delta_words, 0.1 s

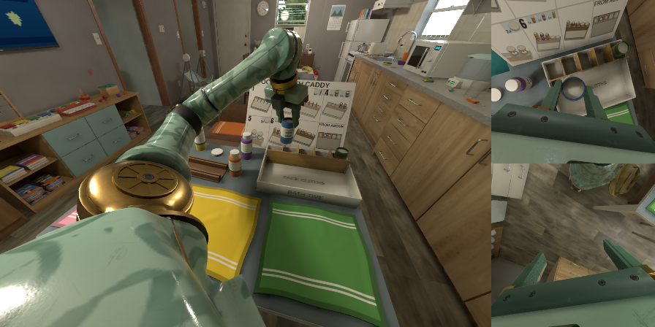R 398 195 -199, 0 100 0, -47 0 88, 110. L 135 231 517, 27 92 28, 72 -1 -69, 42. Base. Head 62 38. Camera 433, 0 61 79, 100 0 0

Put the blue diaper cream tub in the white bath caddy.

R right 0 tipaway 0 L right 32 down 4 away 3 cw 1 close 12 B500500500 E500500
